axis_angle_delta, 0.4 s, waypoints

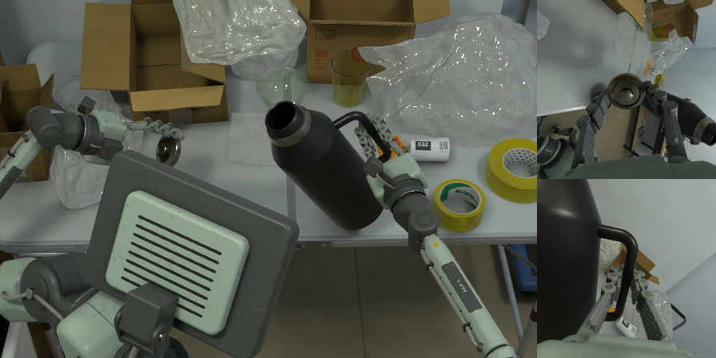R 668 128 251, 49 87 0, 77 -44 46, 11. L 427 404 167, 74 -30 -60, 61 -7 79, 63. Camera -211 -504 1356, 46 46 -76, 70 -72 -1

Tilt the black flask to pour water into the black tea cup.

right position: -1.4 1.0 0.9; rotation: -0.51 -0.85 0.13 3.0; gripper: 0.0
left position: -0.1 0.0 0.1; rotation: 0.13 -0.99 0.11 0.1; gripper: 5.0
